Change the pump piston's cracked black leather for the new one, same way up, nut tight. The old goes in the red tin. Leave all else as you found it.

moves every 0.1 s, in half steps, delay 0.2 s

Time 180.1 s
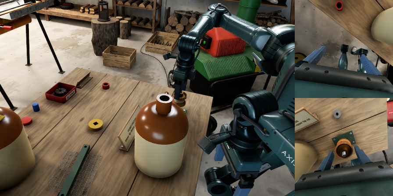C536 R541636443500600500545500589063e580573506 L552620330500600500493500600110e587576263

R432474533500526498492
R416496542500532498500
R410508543500534500496
R423524538502528501500
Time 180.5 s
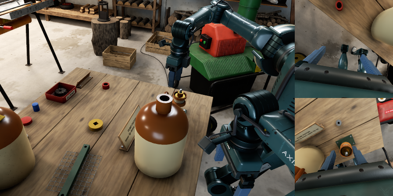C536 R532625447500600500555500583049e579569505 L552620330500600500493500600110e587576263

R437544530502522501500
R464572519500514502500
R484592508e488526495
R497604503e491528496
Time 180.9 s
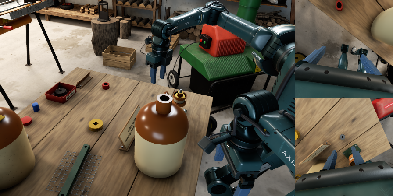C536 R516630455501600500571499570045e574570501 L552620330500600500493500600110e587576263

R498602500
R500584500
R500558500
R500530500
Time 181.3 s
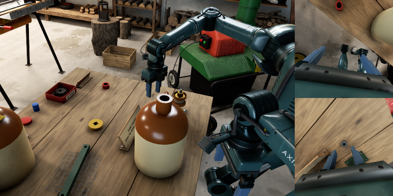C536 R514650456500600500573500568045e571577500 L552620330500600500493500600110e587576263

hold
hold
hold
hold
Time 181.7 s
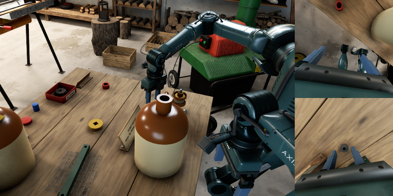C536 R514658456500600500573500568045e570580499 L552620330500600500493500600110e587576263

R500506500500500500497
R502516500500500500495
R502528500
R502534500
R502530500
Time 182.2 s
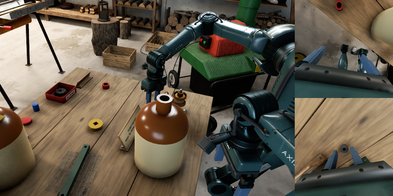C536 R514660456500600500573500568040e570580499 L552620330500600500493500600110e587576263

R502522500
R500510498
hold
R500500500
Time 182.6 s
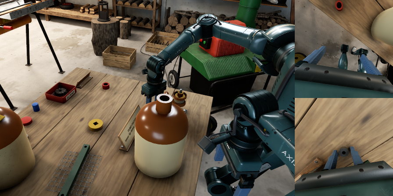C536 R514665456500600500573500568040e569583498 L552620330500600500493500600110e587576263

R500500500500500500478
hold
R500500500
hold
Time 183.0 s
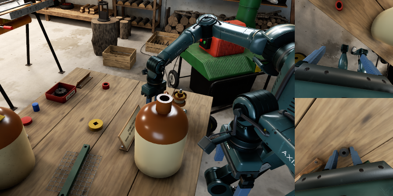C536 R514665456500600500573500568033e569583498 L552620330500600500493500600110e587576263

hold
hold
R500476500
R500448500
R500414498
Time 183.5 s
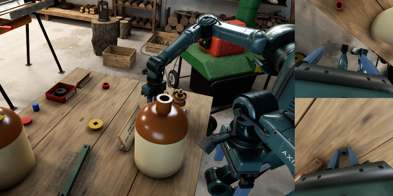C536 R514666456500600500573500568027e569583498 L552620330500600500493500600110e587576263

R500396500e515458511
R500382500e512450505
R502386500e512460505
R505396497500496498500e509466502
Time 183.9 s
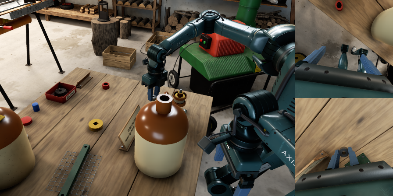C536 R514650456499600500573501568027e572577500 L552620330500600500493500600110e587576263

R511416495500488498500
R518446491502478500500
R526470487502468500500
R531486484500462500500
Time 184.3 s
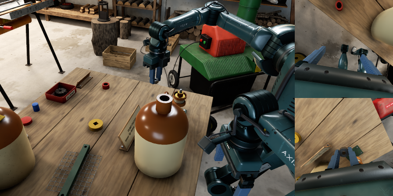C536 R515629455500600500570500571027e574569501 L552620330500600500493500600110e587576263

R533492483500460498500
R533492483500460498500
R533490483500460500500
R533490483500460500500
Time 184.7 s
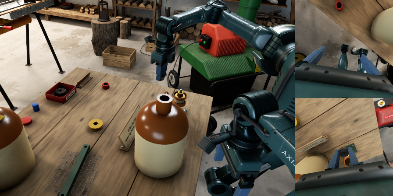C536 R521624452500600500550500587027e576569503 L552620330500600500493500600110e587576263

R535492483500460500500
R533492483500460498500
R533492483500460498500
R533492483500460500500e507492502
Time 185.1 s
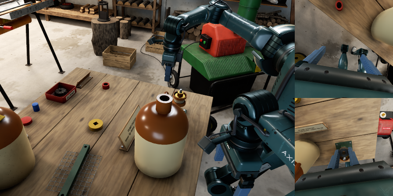C536 R528623449500600500523500597027e578569504 L552620330500600500493500600110e587576263

R535492483500460500500
R533490483500460500500
R532492486500462498500
R526494487500468498500
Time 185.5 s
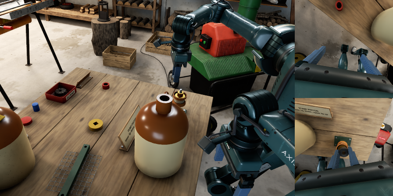C536 R535621445500600500494500600027e580568505 L552620330500600500493500600110e587576263

R520494491500478500500
R511496495500488500500
hold
hold
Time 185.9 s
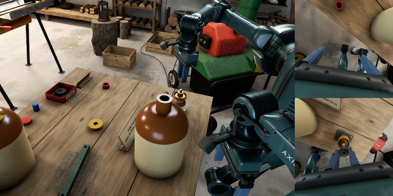C536 R541619443500600500471500596027e581568506 L552620330500600500493500600110e587576263

hold
hold
R500510498
R498520499
R498532500
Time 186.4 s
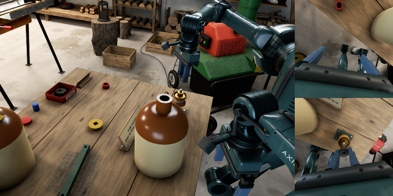C536 R541619443500600500469500595027e581568506 L552620330500600500493500600110e587576263

R499540502
R500540500
R500532500
R500524500
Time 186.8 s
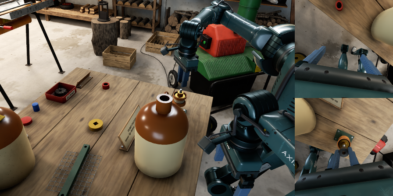C536 R541625442500600500470500595027e580570506 L552620330500600500493500600110e587576263

R500518500
R500512500
R500508500
hold
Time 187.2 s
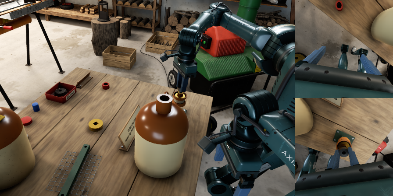C536 R541631442500600500470500595027e580572506 L552620330500600500493500600110e587576263

hold
R498504500500542502500e500494498
R498504500500586502500
R498504500500608502500
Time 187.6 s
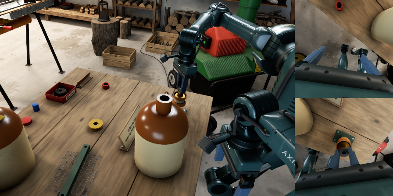C536 R541631442500600500472500596027e580572506 L552620330500600500493500600110e587576263

R498504500500610502500e500496500
R498504500500614502500
R498504500500614502500
R498504500500614502500e500496498
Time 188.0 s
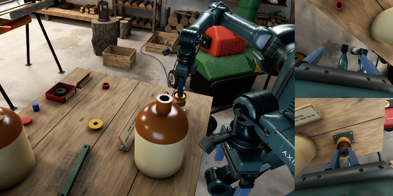C536 R541631442501600500544500590027e580571506 L552620330500600500493500600110e587576263

R498504499500610502500
R498504499500610502500
R498504499500612502500
R498504500501612504500e500494498
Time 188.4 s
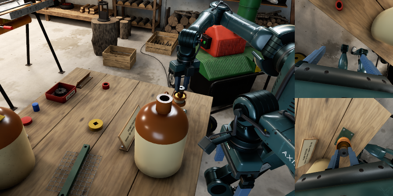C536 R541632443501600500595499531027e580571506 L552620330500600500493499600110e587576263

R498504500501612504500
R498504499500612502500
R498504499500612502500
R498504499501612504500e500496500
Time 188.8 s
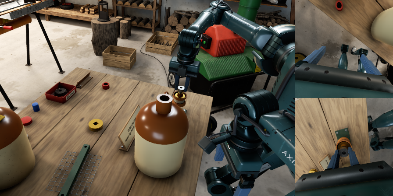C536 R541632442501600500589499455027e580570506 L552620330500600500493500600110e587576263

R498504500501612504500
R498502500500612502500
R498502500500612502500e500494498
R498502499500610502500
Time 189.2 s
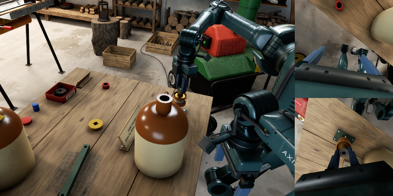C536 R541632442500600500531500405027e580570506 L552620330500600500493500600110e587576263

R498502499500610502500
R498502500500610502500
R498502500500612502500e500492498
R498502500500612502500
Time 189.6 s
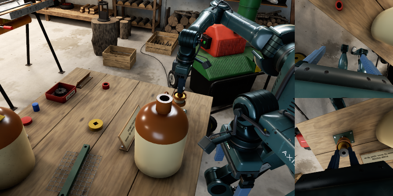C536 R541632442501600500454500411027e580569506 L552620330500600500493500600110e587576263

R498502500500612502500
R498502500500610502500
R498502500500604502500e499492496
R498502500502568501500
